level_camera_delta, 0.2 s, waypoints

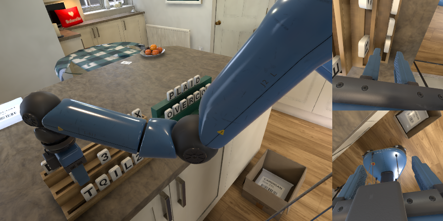R 431 433 701, -3 100 4, 95 1 31, 94. L -272 424 321, 1 100 0, 70 0 -71, 30. Base. Camera 549, -5 57 82, 100 8 0

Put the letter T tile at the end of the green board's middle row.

R501500500 L499503498500500501500
